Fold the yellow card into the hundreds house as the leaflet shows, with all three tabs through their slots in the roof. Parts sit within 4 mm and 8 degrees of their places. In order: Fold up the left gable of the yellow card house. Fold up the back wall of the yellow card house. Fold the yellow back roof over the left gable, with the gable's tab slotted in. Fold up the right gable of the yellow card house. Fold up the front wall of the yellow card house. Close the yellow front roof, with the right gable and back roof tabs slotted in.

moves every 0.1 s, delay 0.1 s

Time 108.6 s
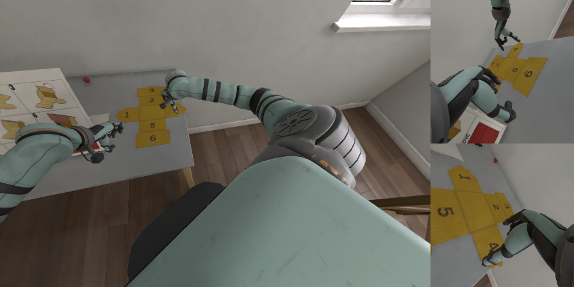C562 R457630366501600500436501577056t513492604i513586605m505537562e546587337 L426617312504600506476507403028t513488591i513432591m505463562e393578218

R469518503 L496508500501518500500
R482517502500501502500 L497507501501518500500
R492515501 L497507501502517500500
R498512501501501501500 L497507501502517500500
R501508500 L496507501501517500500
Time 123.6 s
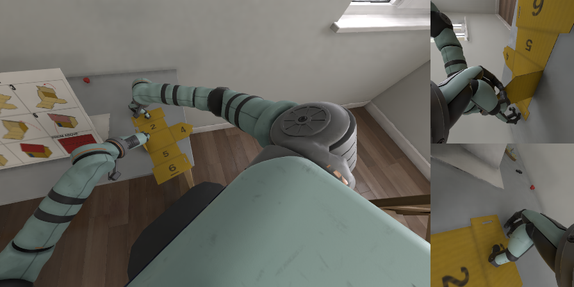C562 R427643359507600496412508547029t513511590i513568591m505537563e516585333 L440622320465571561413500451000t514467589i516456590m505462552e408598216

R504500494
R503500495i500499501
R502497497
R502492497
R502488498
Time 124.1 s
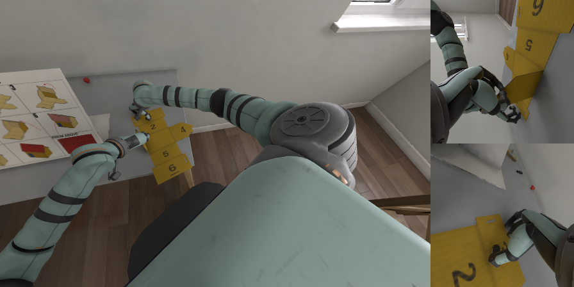C562 R429642357507600496412508547030t513511590i513570592m505537563e518585333 L441622320465571561413500451000t514467589i516457590m505462552e408598216

R502484497i501496500
R502480495i501495500
R504476493i501494500
R505473490499500499500i501494499
R507471487498500497500i501494499e504489509
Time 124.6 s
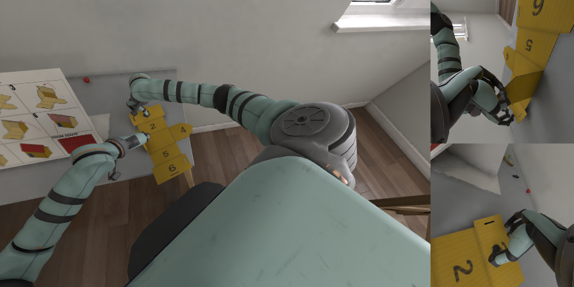C562 R430632355507600496412508547030t513511590i513570592m505537563e521582336 L441622320465571561413500451000t514467589i516457590m505462552e408598216

R509471484497499495500i501494499e502486510
R510472482496500493500
R512474479496500492500
R512477478496500492500i500499499
R512482477496500492500i500500499
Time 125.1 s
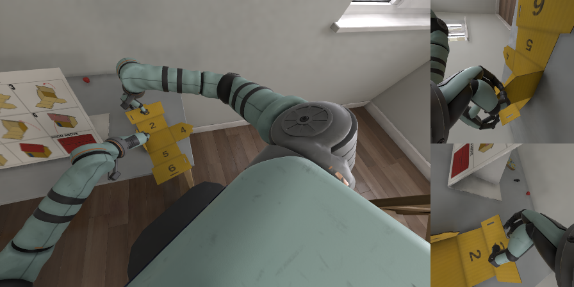C562 R436617345518598491414520547027t513511590i513564591m505537563e522575341 L441622320465571561413500451000t514467589i516457590m505462552e408598216

R513486478496499493500i500501500
R513492482497495495500i500502500
R512496485499492498500
R513499484500491501500i500502500
R513500483501491503500
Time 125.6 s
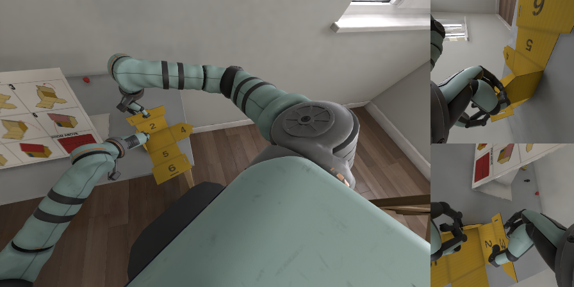C562 R443613334526596489412528539028t513511590i513566591m505537563e526573343 L441622320465571561413500451000t514467589i516457590m505462552e408598216

R512500484501491504500
R510500487501491504500i500501501
R507501490501492504500i499501501
R506501493501494504500
R503500496500497502500
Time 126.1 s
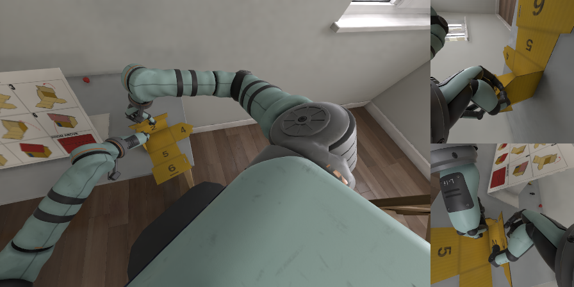C562 R448613327519598496405520524029t513511590i513568592m505537563e533577343 L440622320465571561413500451000t514467589i516457590m505462552e408598216

Lt502491497i502509494
Ri500499500
hold
hold
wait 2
R501498499
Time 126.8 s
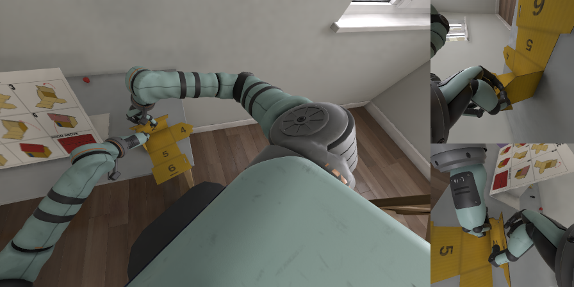C562 R448614327518598496405519523029t513511590i513568592m505537563e533577342 L440622320465571561413500451000t514467589i516457590m505462552e408598216

Ri500499499
hold
hold
R501499498500498502500
R502499497501497504500 L499502499
R504500495501495503500
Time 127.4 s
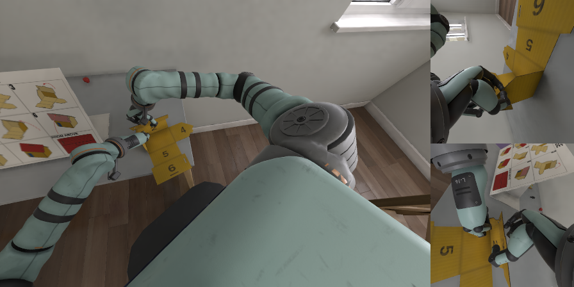C562 R448614326516599496404517521028t513511590i513567591m505537563e535578342 L441622320465571561413500451000t514467590i516457590m505462552e408598216

R505502494500494501500
R504503494500494500500
R504503495500495499500
R503503496500497499500
R502502496500498500500i500500501
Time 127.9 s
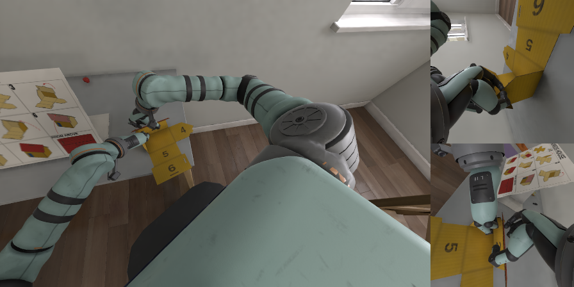C562 R450615324515599499402516512029t513511590i513568591m505537563e537579342 L440622320465571561413500451000t514467590i516456590m505462552e408598216

R502501497
hold
hold
R504495500499496501500
R508489503499492502500
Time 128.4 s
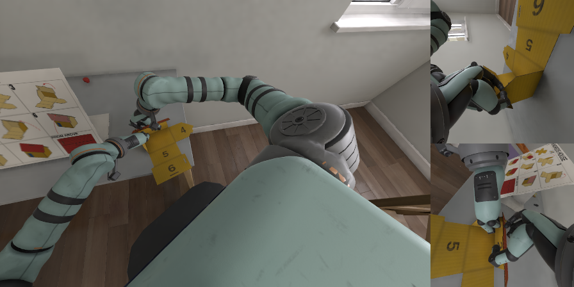C562 R451615324515599499402515510029t513511590i513569591m505537563e539579342 L440622320465571561413500451000t514467590i516457590m505462552e408598216

R517484507499490503500
R526483511499488504500
R537489515498487505500e545494500
R544496518498487505500
R546506519498487505500
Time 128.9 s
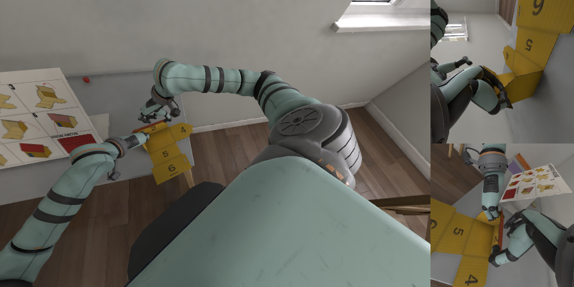C562 R465609329507600499401507488029t513511590i513568592m505537563e559574343 L440622320465571561413500451000t514467590i516457590m505462552e408598216

R543517518498487505500
R536528516499487505500
R529536514499488504500
R519541511499488504500e510522482
R510543507499487505500e499527484
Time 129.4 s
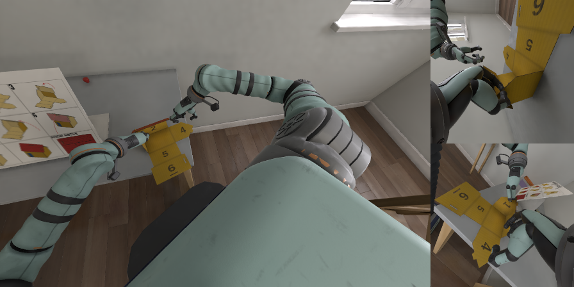C562 R484623338497600496406496465029t513511590i513568592m505537563e577579333 L440622320465571561413500451000t514467590i516457590m505462552e407598216

R504537504499487505500e492524488
R500529502499487504500
R499520501500489504500
R498512500500492503500
R498507499
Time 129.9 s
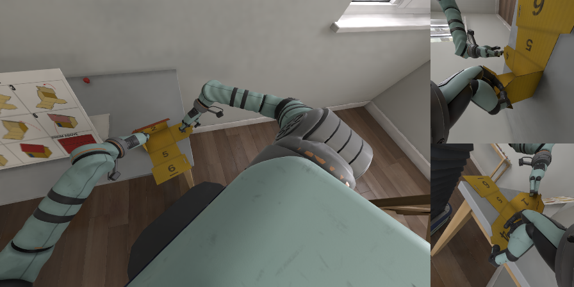C562 R485641340489599492418487445029t513511590i513568592m505537563e572589329 L440622320465571561413500451000t514467590i516457590m505462552e407598216

R498504498501499500500
R497501497
R495499497500500500500
R495499497
R495498496
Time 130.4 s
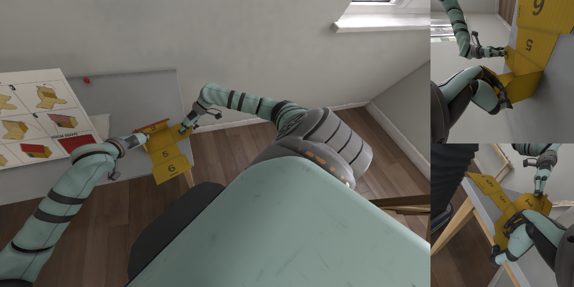C562 R483643340489599492419486443029t513511590i513568592m505537563e570590329 L440622320465571561413500450000t514467590i516457590m505462552e407598216

R497495497
R499492498
R499488498500498500500
R498485498499497501500
R497481497497497504500t500501500
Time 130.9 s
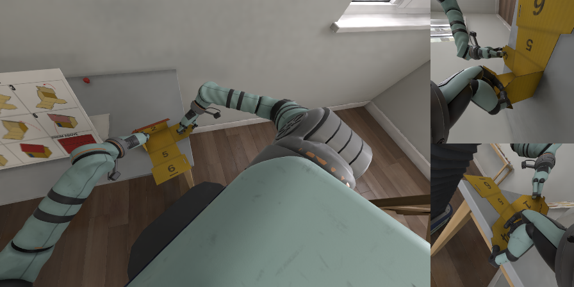C562 R482639339489599492420486441029t513511591i513568592m505537563e570588330 L440622320465571561413500451000t514467590i516457590m505462552e407598216

R496477496494496508500
R494476495491496511500t499501500
R492476494489496513500
R490478493489495514500
R489480493488496513500
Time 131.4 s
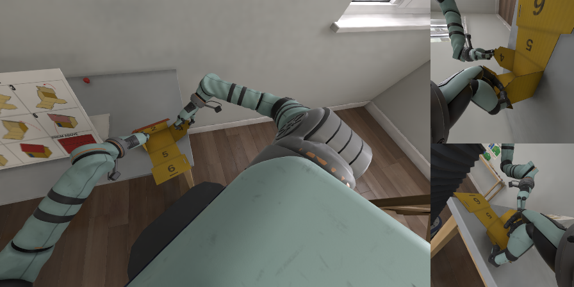C562 R479627336472593476429463440028t513511591i513568592m505537563e570589330 L440622320465571561413500451000t514467590i516457590m505462552e407598216

R488482492488496513500
R487485493489497512500
R488490498491500508500
R489493502494503503500
R489495503495505501500
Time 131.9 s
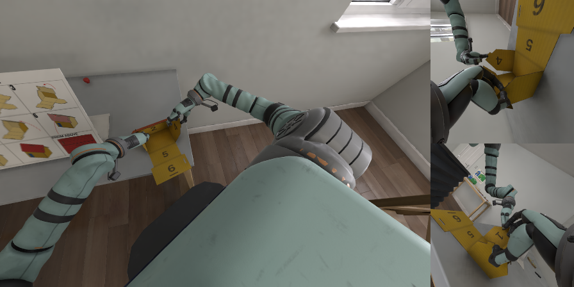C562 R472619334456580459441439446028t513511591i513568592m505537563e564594329 L440622320465571561413500450000t514467590i516457590m505462552e407598216

R489496503495505500500t500498501i500502500
R489495501495506498500t500493506i500508506
R490496500495507496500t500489511i500513513
R491497499494507495500t502489511
R491498499493506494500t500494507i500504505
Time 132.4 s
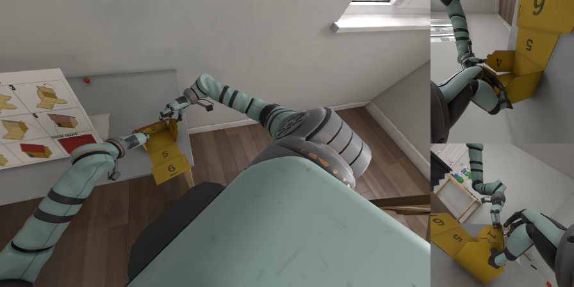C562 R466617335454577456433437460043t513502599i512580602m505537563e562595328 L440622320465571561413500451000t514467590i516457590m505462552e407598216

R490499500493505493500
R490500500493505492500t499500501
R491502499493504491500
R491503499493502490500
R491504499494501490500
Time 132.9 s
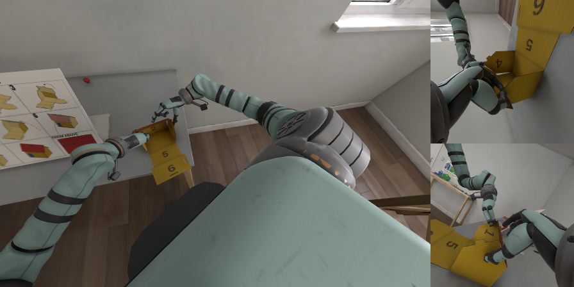C562 R461618335462577448421444475048t513498604i513581605m505537563e557593331 L440622320465571561413500450000t514467590i516457590m505462552e407598216

R492504498495500490500
R495502498497500493500
R499500499499500498500
hold
hold
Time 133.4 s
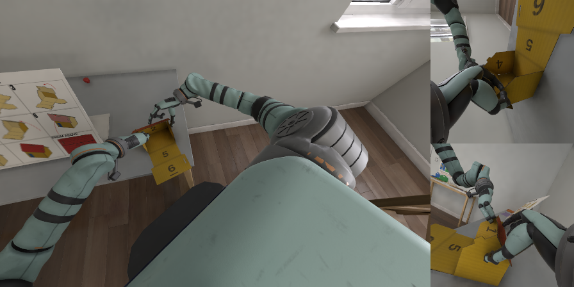C562 R459620334471577443415452479048t513498604i513581605m505537563e554591333 L440622320465571561413500451000t514467590i516457590m505462552e408598216

hold
hold
hold
R499498498
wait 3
R499503499
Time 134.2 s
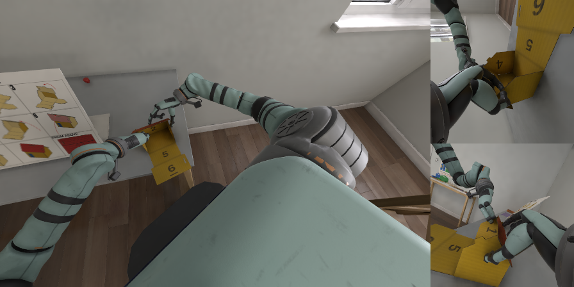C562 R459620334470577443415451478048t513498604i513581605m505537563e554591333 L440622320465571561413500451000t514467590i516457590m505462552e407598216

R498507498
R499507498
R500505498500501499500
R501503498
R501502498i500498500
